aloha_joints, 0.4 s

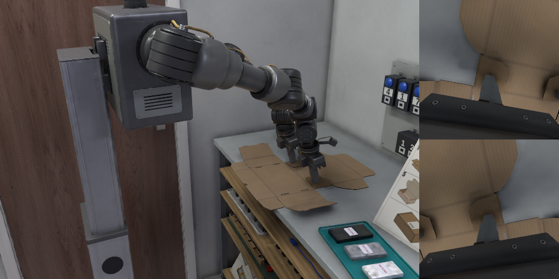R joints 70 -11 -122 33 -50 -2 -31, 633 -40 23, 24 -2 -97, -9 -100 0, 0. L joints 72 3 -120 46 -45 -3 -45, 649 130 22, 24 -2 -97, -9 -100 0, 0. Torso joints 927. Base. Camera -162 -1043 707, 33 86 -39, 93 -37 -4
[1.253, 0.059, -2.093, 0.806, -0.784, -0.059, -0.790, 0.00, 1.213, -0.195, -2.133, 0.583, -0.875, -0.027, -0.534, 0.00, 0.927, 0.000, 0.000, 0.000]

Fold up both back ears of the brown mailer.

[1.383, 0.290, -2.084, 1.164, -0.812, -0.140, -0.735, 0.00, 1.314, 0.118, -1.930, 1.135, -1.007, -0.295, -0.450, 0.00, 0.927, 0.000, 0.000, 0.000]
